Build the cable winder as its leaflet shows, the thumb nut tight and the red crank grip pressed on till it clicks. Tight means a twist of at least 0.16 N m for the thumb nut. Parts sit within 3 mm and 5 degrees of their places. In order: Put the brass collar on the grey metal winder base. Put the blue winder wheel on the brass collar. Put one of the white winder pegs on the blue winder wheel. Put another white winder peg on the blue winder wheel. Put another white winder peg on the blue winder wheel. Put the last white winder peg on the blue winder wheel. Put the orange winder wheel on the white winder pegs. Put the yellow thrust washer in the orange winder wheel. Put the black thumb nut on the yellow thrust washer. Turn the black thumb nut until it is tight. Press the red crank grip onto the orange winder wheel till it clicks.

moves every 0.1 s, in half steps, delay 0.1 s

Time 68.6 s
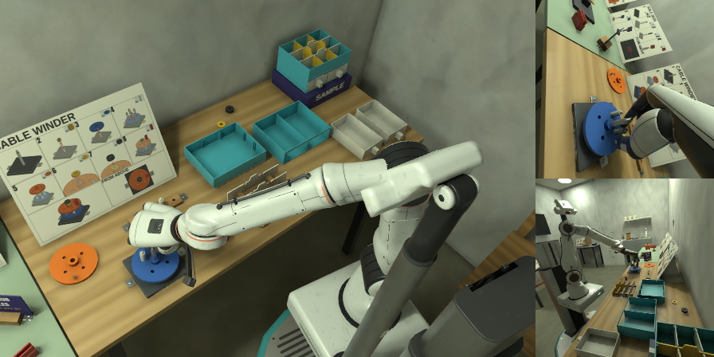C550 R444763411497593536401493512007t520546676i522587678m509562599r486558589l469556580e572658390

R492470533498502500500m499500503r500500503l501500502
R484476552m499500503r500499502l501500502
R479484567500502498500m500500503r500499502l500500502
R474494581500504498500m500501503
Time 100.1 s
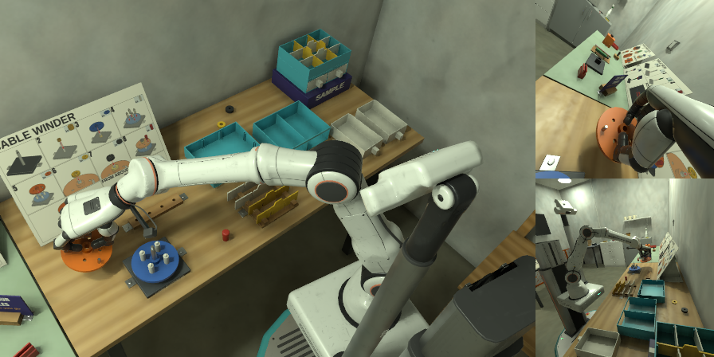C550 R402758404474597505410478462008t525544654i526584656m509563590r485560580l469560572e543669400

R529462497510468510500
R529464497511468506500
R531464500512466502500
R531468500509468498500
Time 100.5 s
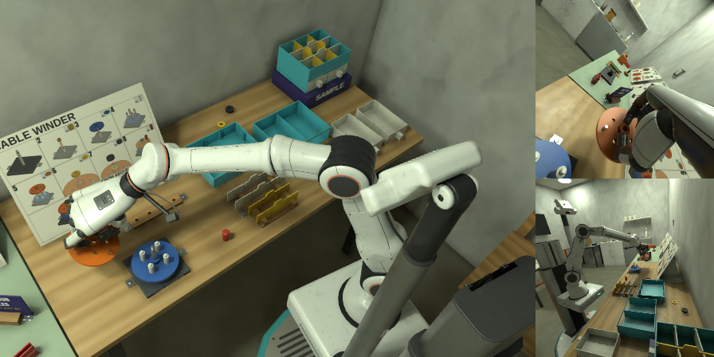C550 R407750404465593506425476439008t525544654i526584656m509563590r485560580l469560572e548666401

R531468498509468494500
R531472498508468491500
R533478500507468487500
R536486501507468483500
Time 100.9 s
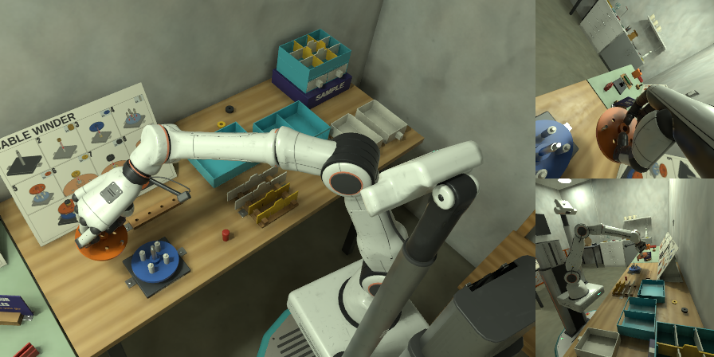C550 R414743404466594505444484419008t525544654i526584656m509563590r485560580l469560572e548666403

R539490499506468481500
R541494500504468478500
R540494502504468480500
R541496500504468480500
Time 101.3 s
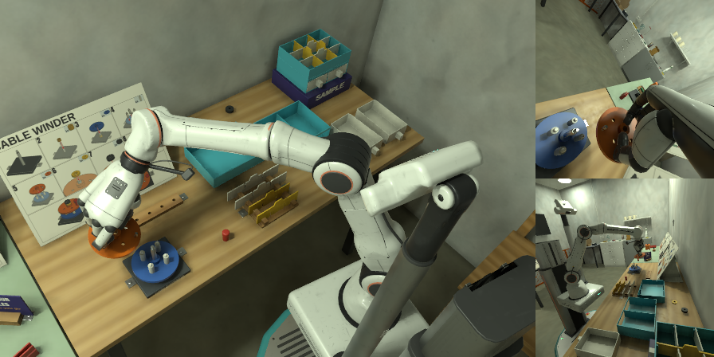C550 R423741404476597503464494407008t525544654i526584656m509563590r485560580l469560572e543669405

R541498500502470480500
R541500500502468480500
R541502500501466482500
R539504497501468482500
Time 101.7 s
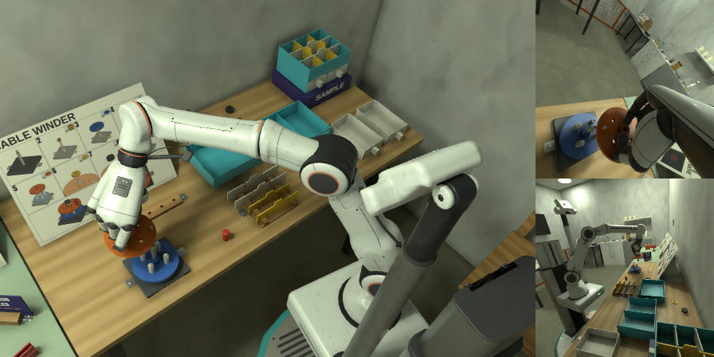C550 R432741404486599501488499401008t525544654i526584656m509563590r485560580l469560572e538673407

R535510499499470482500
R531514498499474484500
R525520499500478488500
R519522498500484490500
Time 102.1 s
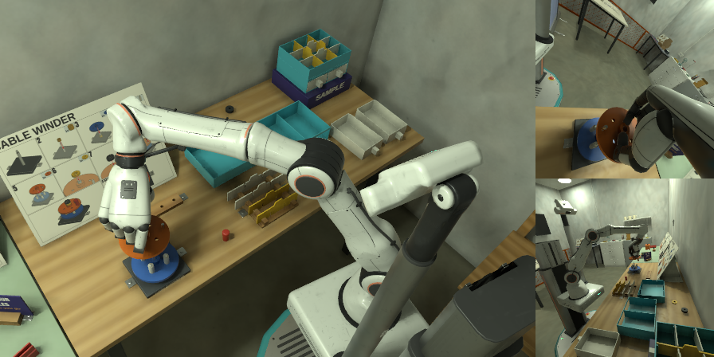C550 R439744404495600499510500401008t525544654i526584656m509563590r485560580l469560572e533676407

R513522498500490492500
R509518498499494494500
R506512499
R504506501
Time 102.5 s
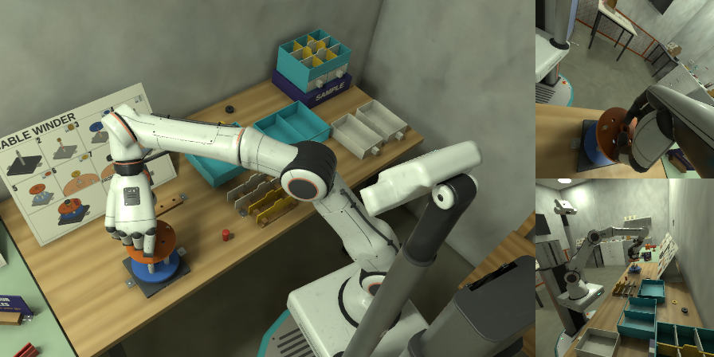C550 R442749404499600499517499402008t525544654i526584656m509563590r485560580l469560572e531678408

hold
R502498498
hold
hold
hold
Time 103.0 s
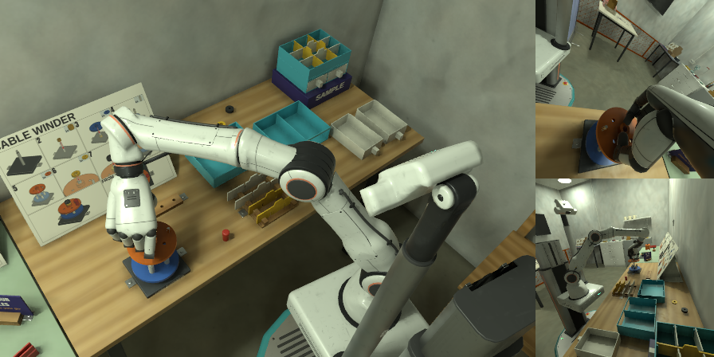C550 R442750404500600499517499402008t525544654i526584656m509563590r485560580l469560572e530679408

R502500500
R502504498498496502500
R502506498495494503500
R502508498495494503500
R502508498
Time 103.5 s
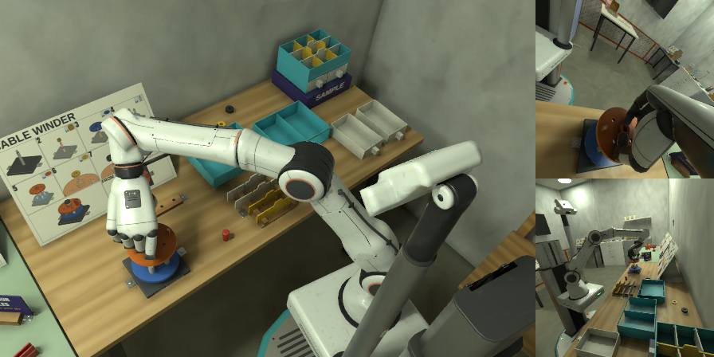C550 R442752403499600496521497402008t525544654i526584656m509563590r485560580l469560572e530679408

R502508498
R502508498
R504508499
R504508499
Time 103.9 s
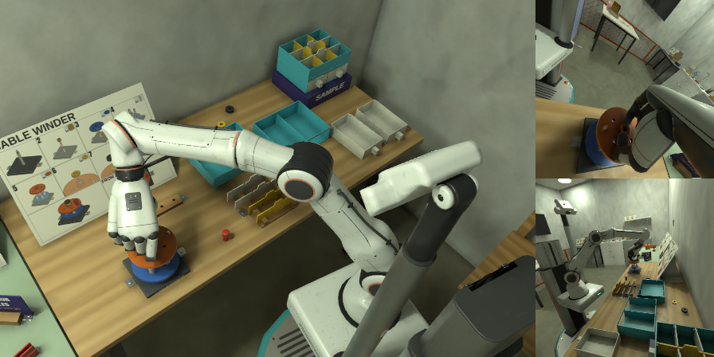C550 R442754403499600496521497402008t525544654i526584656m509563590r485560580l469560572e529679408

R502506500
R502506500
R502508500
R502508498
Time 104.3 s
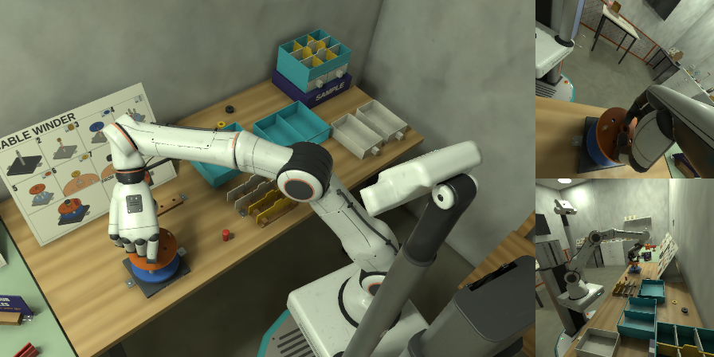C550 R442756403499600496521497402008t525544654i526584656m509563590r485560580l469560572e529680408

R502508498
R502506500
R502508500
R502508500
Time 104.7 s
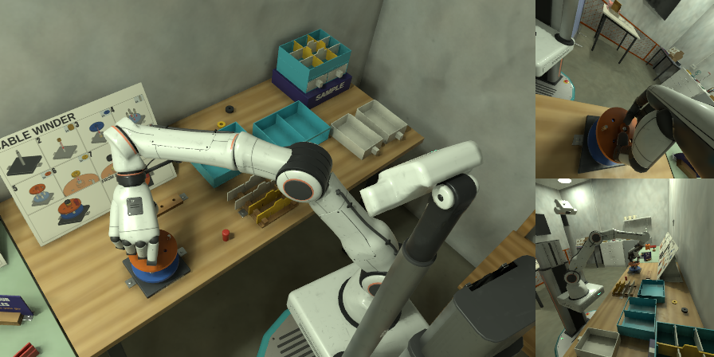C550 R442758403499600496521497402008t525544654i526584656m509563590r485560580l469560572e529680408

R502508498
R502508498
R502508498
R502506500
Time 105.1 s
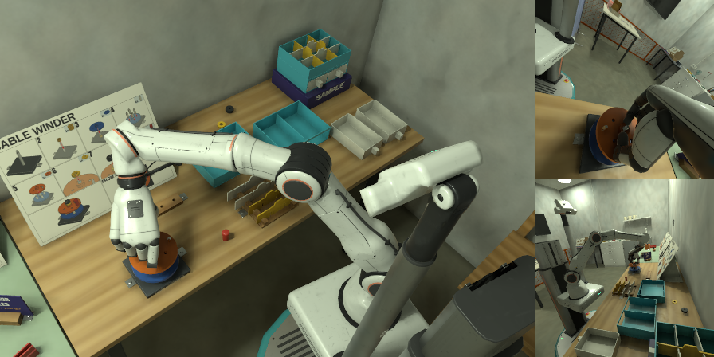C550 R442761403499600496521497402008t525544654i526584656m509563590r485560580l469560572e529680409

R504506501
R504508501
R502508500
hold
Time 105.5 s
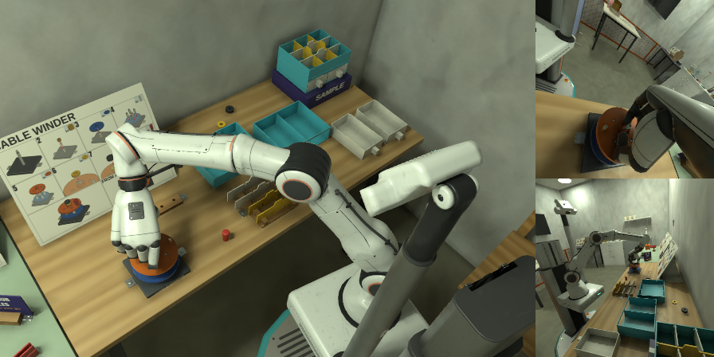C550 R442763403498600496521497402008t525544654i526584656m509563590r485560580l469560572e528680409

Rt500510497m500501499r500501499
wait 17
R502500498t500508498i501492497
Rt500503499i501497499
Rt500499500i500501500
Rt500499500
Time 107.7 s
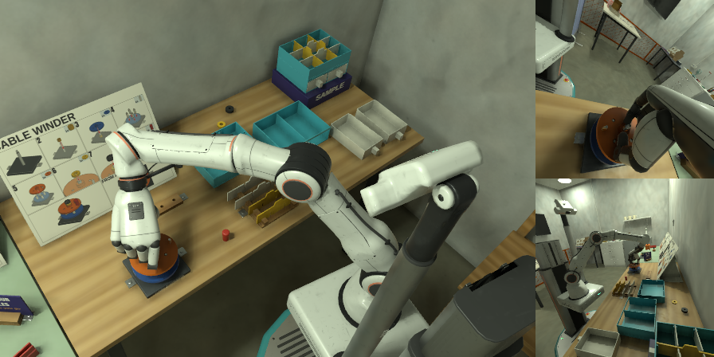C550 R442762403498600496521497402011t524543654i526585656m509564589r486561579l469560572e528680409

Rt500498500i499502500
Rt500498500i500502500
Rt500494500i499508500m500499503r500499502l500499502
Rt500494500i499510500m500499508
Rt500494501i499509500m500499508r500498509l501497507
Ri499506501m499500509r500498506l501498504
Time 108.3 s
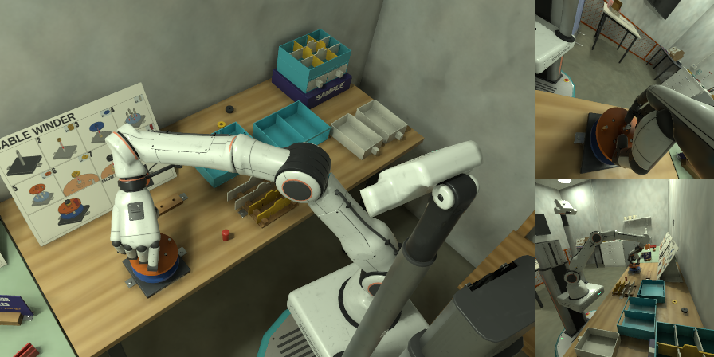C550 R442763403499600496521497402020t524537654i525594656m509563594r486559581l468558574e528680409

Rt499495501i499506501m499499508l501498507
R502496500i499505501m500499507r500498505l501499506
R502490500t499496501
R504478503t500503500i499500500r500500505l501500503
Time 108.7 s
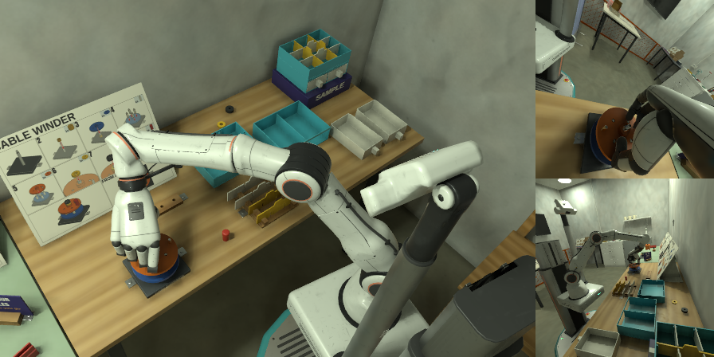C550 R442762403499600496521497402027t523532655i523600657m509562604r486556590l469555583e528680409

R505466507502502502500t501508499i501495499m500500499r500501501l501500500
R509458516503506507500t500504500i500499500m500500501r500501502l500500501
R513458527502510511500t500501500i500499500
R518462544503514515500t501504499i501496499m500500498r500500498l500500498
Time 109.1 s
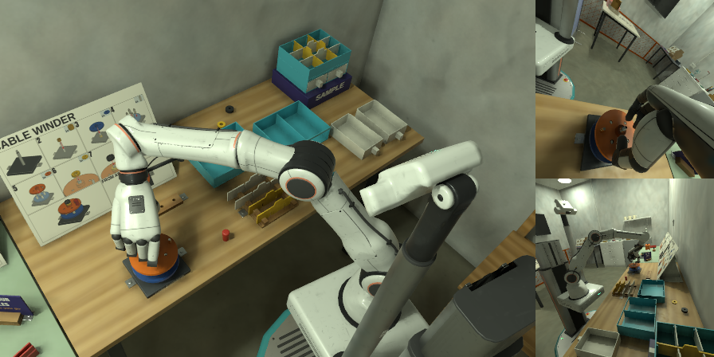C550 R442755406495600498518499402021t524537654i524598656m509562605r486557593l470555585e534676409

R522470557507518518500t500499500i500498500m500500499r500500501l501500500
R527480570508522522500t500503499i500496499m500500498r500500498l501500498
R530492577508524524500t500498501i500501501m500500502r500500502l500500501
R530496585508524522500l500500501
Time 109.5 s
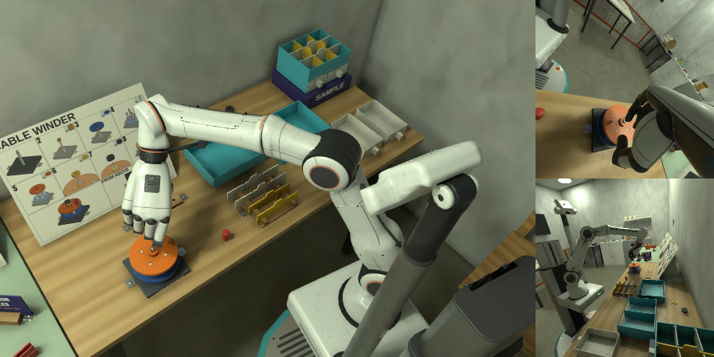C550 R445750417483599503506504400019t524539654i524595656m509562604r486557593l470555584e544670409

R530498587509526518500
R529500591507526516500t500499500
R529498593504526511500
R530498597501528506500
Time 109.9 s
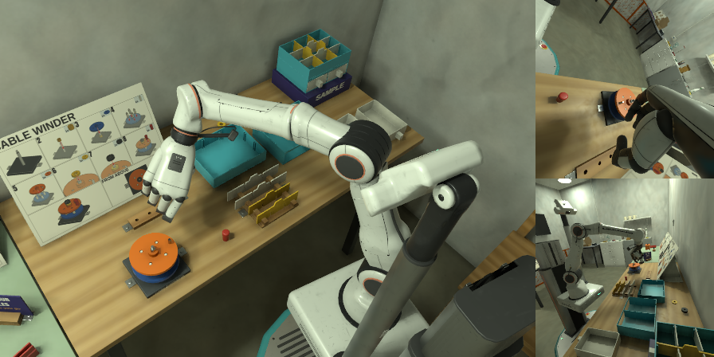C550 R451750440470595513482507402020t524537655i524596657m509562606r486557594l470555585e557664411

R530498599499528504500
R527498601499528504500
R527498601501530504500
R528500599501530504500
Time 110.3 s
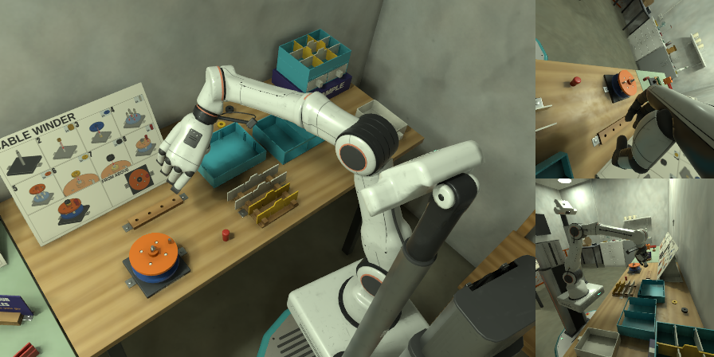C550 R456749460470594517464505407020t524537655i524596657m509562606r486557594l470555585e559665416

R529498601499528504500
R528498599499528504500
R529500601501530504500
R529500601501530506500
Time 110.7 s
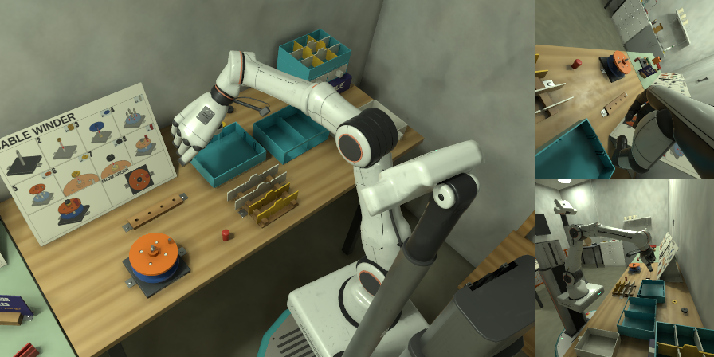C550 R462750486472594522442502419020t524537655i524596657m509562606r486557594l470555585e560668425

R527500601499530506500
R526506599499528504500
R525512594497528504500
R522522588494528501500
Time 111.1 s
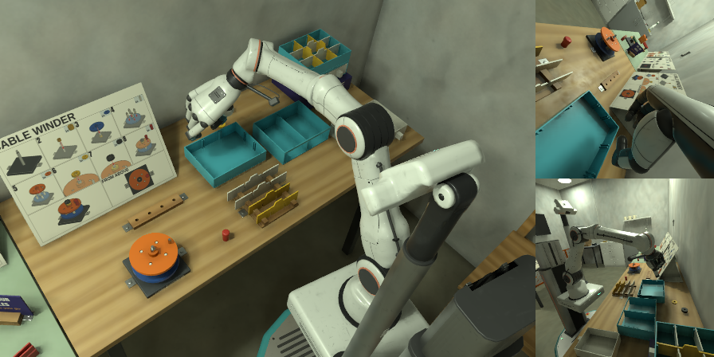C550 R466750506474593525427498432020t524537655i524596657m509562606r486557594l470555585e560671432

R521532583491526496500
R518542577485526491500
R513546570481524490500
R513550568480524488500
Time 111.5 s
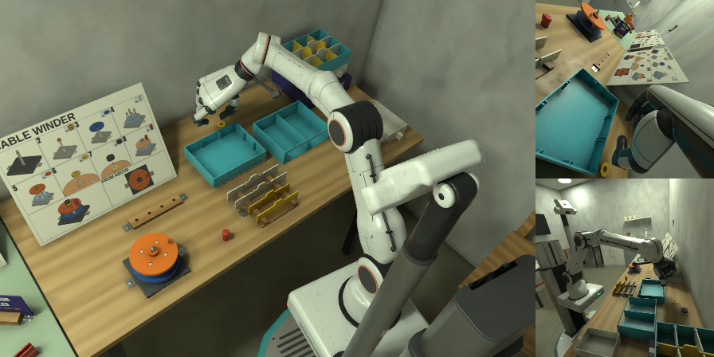C550 R471759526484597519413495450020t524537655i524596657m509562606r486557594l470555585e557684448

R510550563480522486500
R510548553482518488500
R508546544486516489500
R506538532491512492500
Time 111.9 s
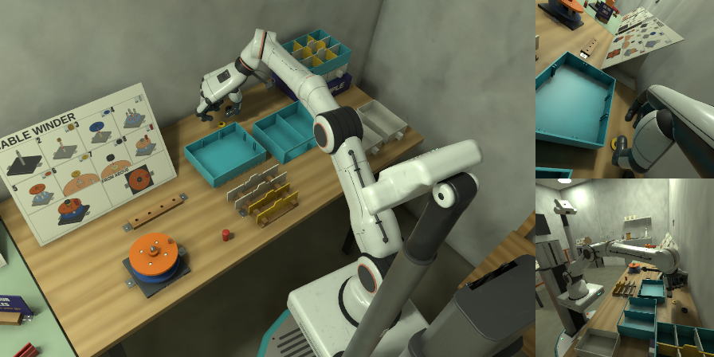C550 R474770539495600504407497464020t524537655i524596657m509562606r486557594l470555585e553704461

R502528519495508495500
R502516509
R501510504500502500500
hold
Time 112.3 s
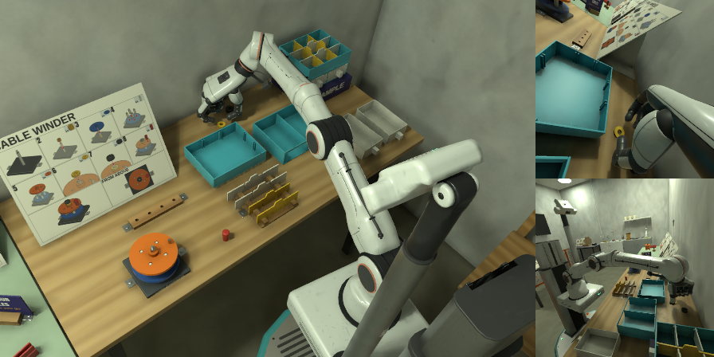C550 R475775542499600500405499469021t524537655i524596657m509562606r486557594l470555585e552711465

hold
hold
hold
hold
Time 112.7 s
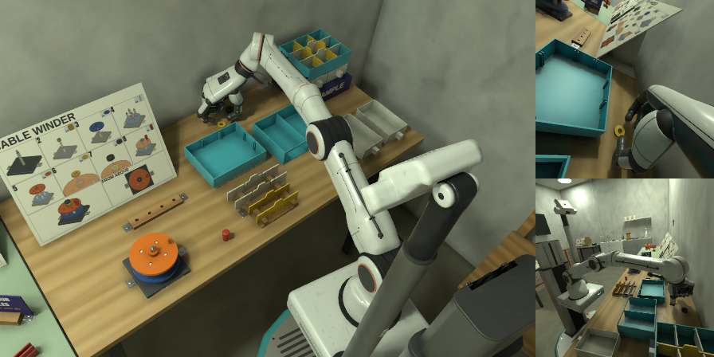C550 R475776543499600501405499470021t524537655i524596657m509562606r486557594l470555585e552711465

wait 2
R501498496
hold
R500498498
hold
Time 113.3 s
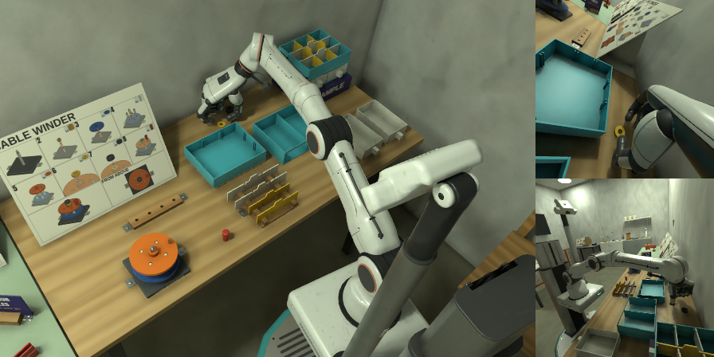C550 R475776542499600501405499470021t524537655i524596657m509562606r486557594l470555585e552711465

hold
R502500498
R503504496500498498500
R503506496
R500508498
